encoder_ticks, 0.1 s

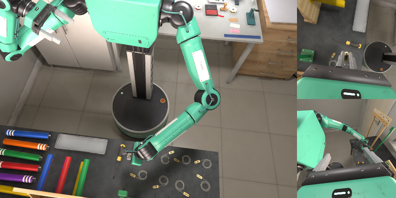R joints 58 46 -3 136 -57 89 -5, 336 -170 762, 5 85 -52, 99 2 13, 110. L joints 50 32 -71 76 -99 58 -51, 635 115 195, 5 -48 -87, -100 -9 0, 14. Torso joints 884. Camera 852 269 1343, -45 -10 -89, -21 98 0
2712,2574,2013,3595,1397,3058,1994,110,2617,2410,1237,2916,922,2706,1464,14,884

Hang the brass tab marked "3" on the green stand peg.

2712,2574,2012,3595,1396,3058,1994,110,2596,2457,1292,2979,978,2668,1479,10,884
